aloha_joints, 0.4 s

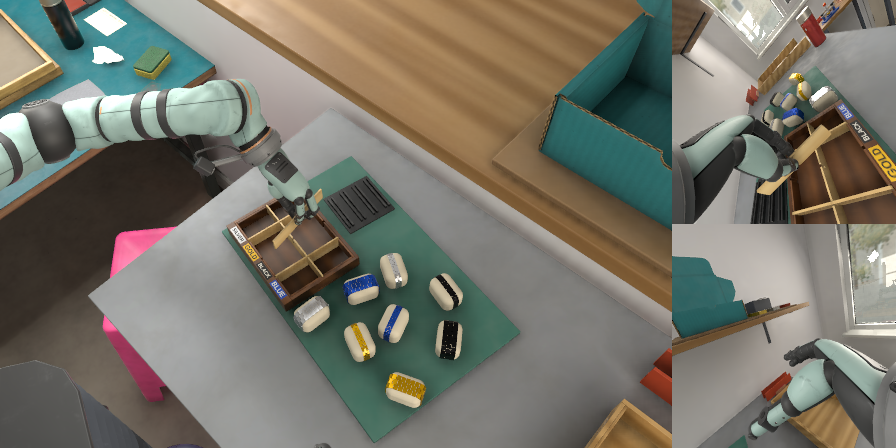R joints -47 111 74 140 -154 68 -48, 451 -253 400, 69 56 -45, 67 -73 12, 81, tips 13 -10 103, 18 89 104, 3 90 105. L joints 45 51 -30 90 105 -76 -13, 546 203 84, 5 -7 -100, -46 88 -9, 0, tips 13 -32 104, 18 -43 105, 3 -43 105. Torso joints 250. Base. Camera 406 -331 863, 20 52 -83, 90 -43 -6
[0.791, 0.885, -0.521, 1.565, 1.832, -1.326, -0.219, 0.00, 0.013, -0.032, 0.104, 0.018, -0.043, 0.105, 0.003, -0.043, 0.105, -0.815, 1.942, 1.292, 2.446, -2.695, 1.194, -0.837, 1.00, 0.013, -0.010, 0.103, 0.018, 0.089, 0.104, 0.003, 0.090, 0.105, 0.250, 0.000, 0.000, 0.000]

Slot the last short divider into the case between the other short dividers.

[0.811, 0.851, -0.531, 1.475, 2.034, -1.477, -0.476, 0.00, 0.014, -0.046, 0.099, 0.016, -0.034, 0.102, 0.004, -0.038, 0.103, -0.815, 1.942, 1.291, 2.446, -2.695, 1.194, -0.837, 1.00, 0.013, -0.010, 0.103, 0.018, 0.089, 0.104, 0.003, 0.090, 0.105, 0.250, 0.000, 0.000, 0.000]
